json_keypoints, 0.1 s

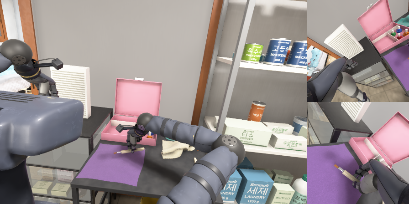R 552 -180 49, -1 0 -100, 94 34 0, 7, tips 16 35 125, 24 58 125, 7 57 126, -10 42 56, -22 42 51. L 482 147 288, 0 0 -100, -100 0 0, 96, tips 15 12 123, 21 -106 124, 4 -106 125, -13 -107 122, -28 -104 102. Base. Camera -154 -187 545, 94 -10 -33, -7 -99 9
{"right": {"points": [552.6, -179.8, 169.2, 539.3, -184.4, 49.3, 564.7, -175.2, 49.2], "thumb": [15.9, 35.2, 124.7], "index": [24.0, 57.7, 125.5], "middle": [7.0, 56.8, 125.7], "ring": [-9.9, 41.9, 56.1], "little": [-21.9, 42.1, 51.0]}, "left": {"points": [482.5, 146.6, 407.5, 424.4, 146.6, 287.6, 540.4, 146.6, 287.4], "thumb": [15.1, 12.0, 123.1], "index": [21.1, -105.6, 124.2], "middle": [4.0, -106.2, 125.3], "ring": [-12.5, -106.9, 121.5], "little": [-28.1, -104.4, 102.2]}, "base": [0.0, 0.0, 0.000]}

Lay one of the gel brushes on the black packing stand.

{"right": {"points": [551.2, -163.0, 168.1, 540.7, -164.8, 48.1, 560.4, -161.0, 48.0], "thumb": [17.4, 51.1, 119.6], "index": [22.6, 51.6, 123.5], "middle": [5.8, 48.6, 122.1], "ring": [-10.4, 41.3, 56.7], "little": [-21.5, 42.1, 50.9]}, "left": {"points": [482.7, 146.8, 407.3, 424.5, 146.7, 287.4, 540.5, 146.8, 287.2]}}
